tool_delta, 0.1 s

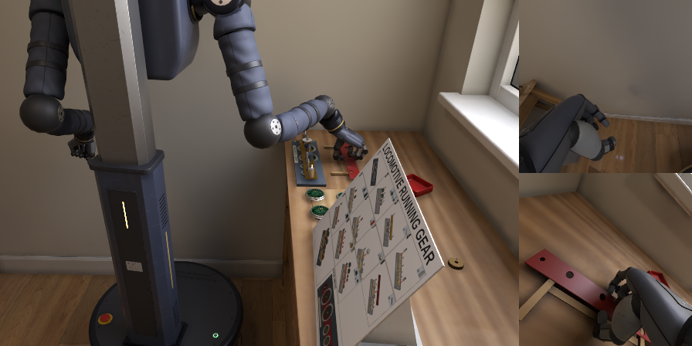R 302 657 1261, 0 100 0, 100 0 -2, 18, tips 17 23 107, 17 69 108, 6 45 63, -10 42 56, -22 42 51. L -590 712 1340, 0 100 0, 59 0 -81, 10, tips 15 -29 124, 15 -64 126, 6 -44 74, -10 -40 66, -22 -39 59. Base. Camera 1418, 0 49 87, 100 -1 0

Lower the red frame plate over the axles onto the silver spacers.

R500500495500500500485t501508498i502490497m500501499r500501499l500501500 L500500500t500500500i500500499m500500499r500500500l500500500 B500500500
